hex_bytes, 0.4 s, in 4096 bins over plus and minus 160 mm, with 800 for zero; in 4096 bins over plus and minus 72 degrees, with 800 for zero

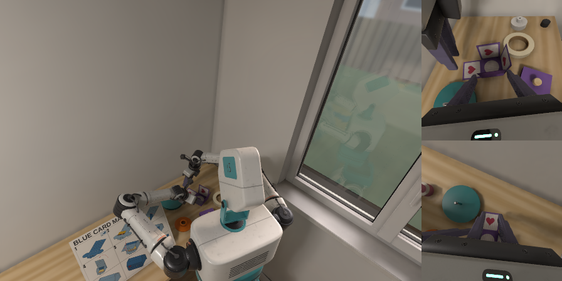R -74 1132 1135, -24 96 15, 54 1 84, 36. L -21 1156 1028, 34 77 54, 84 0 -54, 87. Base. Camera 1218, 4 57 82, 100 -7 0

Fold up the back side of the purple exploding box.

8897F69407FD7C0803B83806802811800800800515800800800
